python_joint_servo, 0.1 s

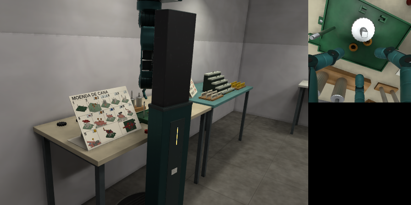R joints 40 -1 110 -30 -82 -134, 297 -255 153, -1 1 -100, -1 100 1, 64, tips 0 -40 152, 34 20 152, -35 20 152. Torso joints 839. Base. Camera -889 884 576, 69 -68 -27, -69 -72 4
arm.servo_j([0.701, -0.017, 1.922, -0.517, -1.437, -2.344])
arm.gripper.move(0.064)
arm.move_thumb(0.000, -0.040, 0.152)
arm.move_index(0.034, 0.020, 0.152)
arm.move_middle(-0.035, 0.020, 0.152)
torso.move(0.839)
base.move(0.000, 0.000, 0.000)

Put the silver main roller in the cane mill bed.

arm.servo_j([0.599, 0.055, 1.878, -0.502, -1.459, -2.366])
arm.move_thumb(0.000, -0.041, 0.152)
